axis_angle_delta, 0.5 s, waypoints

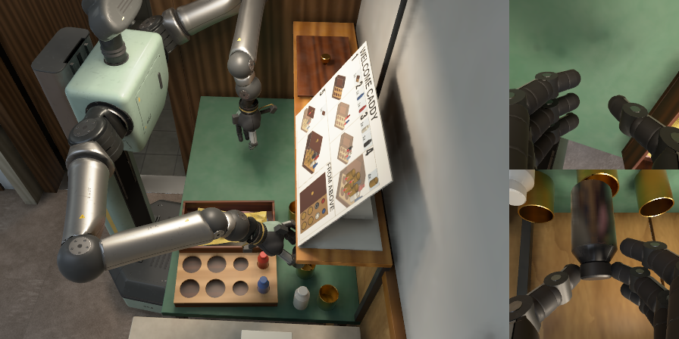R 633 -310 986, 70 24 -67, -31 95 1, 25, tips 0 -20 146, 23 32 146, 0 22 147, -23 32 146. L 414 65 972, 0 0 -100, 50 -87 0, 26, tips 0 22 145, 23 -21 147, 0 -21 147, -23 -21 146. Base. Camera 632 -901 2065, -13 61 -78, 98 20 0

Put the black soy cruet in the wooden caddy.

right position: -14.7 -0.9 0.9; rotation: -0.02 0.00 1.00 31.2; gripper: 0.9; thumb: 0.0 0.3 -0.1; index: 0.0 0.0 0.0; middle: 0.0 -0.5 -0.1; ring: 0.0 0.0 0.0
left position: 0.0 0.0 0.0; gripper: 2.6; thumb: 0.0 0.0 0.0; index: 0.0 0.0 0.0; middle: 0.0 0.0 0.0; ring: 0.0 0.0 0.0
